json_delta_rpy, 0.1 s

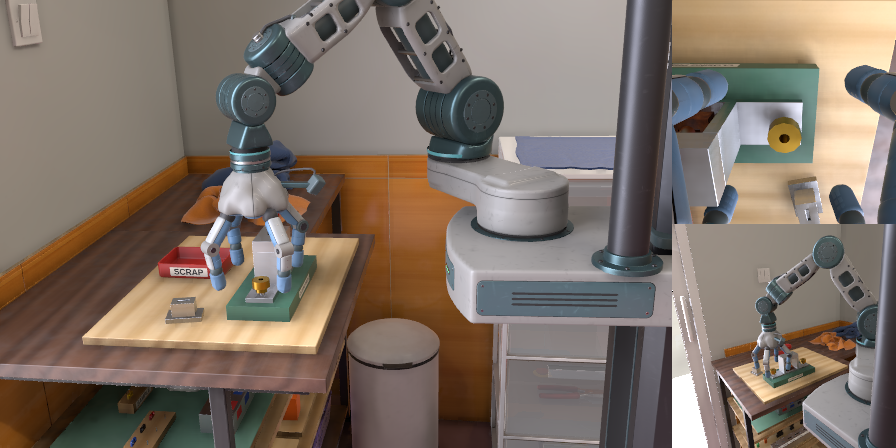R 464 94 90, 0 0 -100, 73 69 0, 116, tips 0 -66 157, 70 0 158, 0 69 157, -69 0 158. Base. Camera 194 1112 502, 14 -94 -31, -99 -13 -4

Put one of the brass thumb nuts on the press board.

{"arm": {"position": {"x": 0.0, "y": 0.0, "z": -1.7}, "grip": 0.59, "thumb": {"thumb_x": 0.0, "thumb_y": 3.5, "thumb_z": 0.1}, "index": {"index_x": -2.7, "index_y": 0.0, "index_z": 0.1}, "middle": {"middle_x": 0.0, "middle_y": -3.0, "middle_z": 0.1}, "ring": {"ring_x": 3.0, "ring_y": 0.0, "ring_z": 0.1}}}
